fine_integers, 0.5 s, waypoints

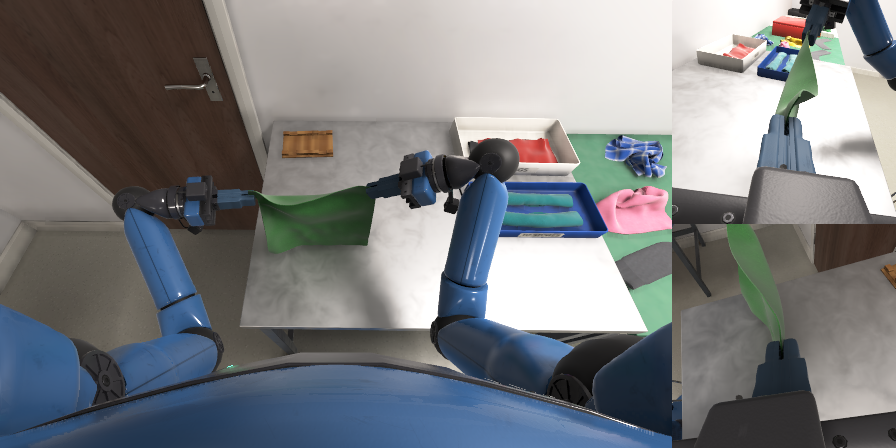R 467 -80 250, 16 80 -58, 99 -16 5, 2. L 466 186 224, 15 -98 -11, -99 -15 -5, 2. Base. Head 0 60. Camera 97 0 756, 50 0 -87, 0 -100 0
46704,-7966,24985,-17938,-15633,-9795,193,46604,18630,22368,13835,-12534,12966,186,0,0,0,-9,10503

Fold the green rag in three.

47792,-7978,23968,-18059,-15198,-9368,0,47558,18905,21253,14006,-12003,12693,0,3,-19,-4,-13,10502
